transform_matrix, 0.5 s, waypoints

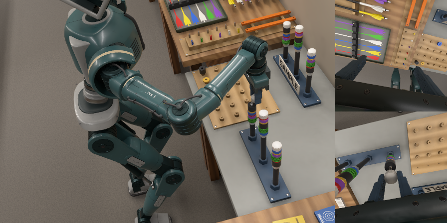R 477 -349 1004, 0 0 -100, -3 100 0, 28. L 508 303 1176, 0 0 -100, 0 -100 0, 110. Base. Camera 139 -1327 2049, 3 70 -72, 97 -20 -16
right matrix: -1.000 -0.030 0.003 0.477 -0.030 1.000 0.004 -0.349 -0.003 0.004 -1.000 1.004; gripper: 0.028
left matrix: 1.000 0.001 0.000 0.508 0.001 -1.000 0.000 0.303 0.000 0.000 -1.000 1.176; gripper: 0.110
base: 0.000 0.000 0.000

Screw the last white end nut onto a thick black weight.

right matrix: -1.000 -0.029 0.003 0.465 -0.029 1.000 0.005 -0.348 -0.003 0.005 -1.000 1.000; gripper: 0.015
left matrix: 1.000 0.001 0.000 0.507 0.001 -1.000 0.000 0.302 0.000 0.000 -1.000 1.176
